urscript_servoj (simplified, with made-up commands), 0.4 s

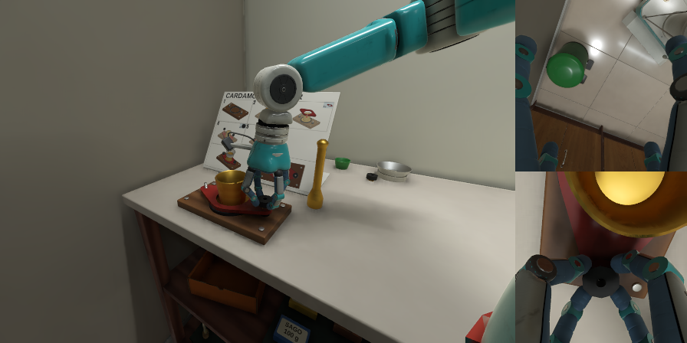R joints 73 72 -88 118 80 -65 166, 407 -296 58, 7 3 -100, -22 -97 -4, 28, tips 0 -20 123, 21 0 124, 0 21 123, -21 0 122. L joints 76 81 -41 120 -68 109 -28, 353 319 319, 0 0 -100, 0 -100 0, 126, tips 0 73 123, 73 0 123, 0 -73 123, -73 0 123. Torso joints 457. Base. Head -40 23. Camera 148 -59 267, 71 -59 -39, -64 -77 0
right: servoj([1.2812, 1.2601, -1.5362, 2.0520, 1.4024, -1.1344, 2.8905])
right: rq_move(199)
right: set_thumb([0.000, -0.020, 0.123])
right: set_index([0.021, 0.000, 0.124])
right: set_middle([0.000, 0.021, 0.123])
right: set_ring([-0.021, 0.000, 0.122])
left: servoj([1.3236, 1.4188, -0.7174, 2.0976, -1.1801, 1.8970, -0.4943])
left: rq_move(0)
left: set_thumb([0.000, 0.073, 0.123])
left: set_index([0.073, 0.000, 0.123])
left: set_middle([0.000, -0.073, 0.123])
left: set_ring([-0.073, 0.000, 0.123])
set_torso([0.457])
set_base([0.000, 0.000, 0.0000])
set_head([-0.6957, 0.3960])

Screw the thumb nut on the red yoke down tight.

right: servoj([1.3275, 1.2657, -1.5888, 2.0594, 1.4150, -1.1078, 2.0922])
right: rq_move(177)
right: set_thumb([0.000, -0.025, 0.123])
right: set_index([0.027, 0.000, 0.124])
right: set_middle([0.000, 0.026, 0.123])
right: set_ring([-0.026, 0.000, 0.122])
left: servoj([1.2924, 1.4084, -0.6945, 2.1045, -1.1945, 1.9003, -0.4893])
set_torso([0.462])
set_base([0.000, 0.000, 0.0001])
